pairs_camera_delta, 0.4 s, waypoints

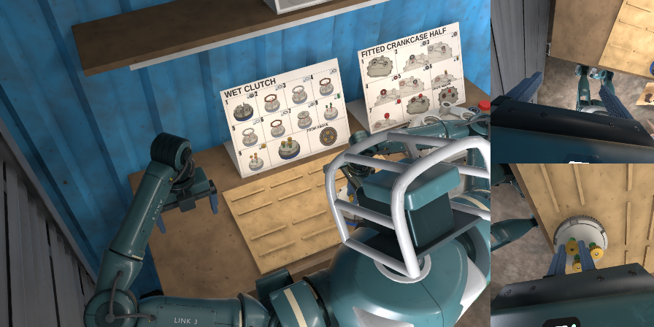R 315 95 1289, 7 68 73, -33 -68 66, 24. L -126 119 983, 6 68 73, 92 -32 22, 110. Base. Camera 1126, -6 -68 -73

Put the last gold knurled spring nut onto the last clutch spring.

R: position x=+1 y=+0 z=-1 rotation rx=-0.4 ry=-4.6 rz=-4.9 grip=+15 | L: position x=+0 y=+0 z=+0
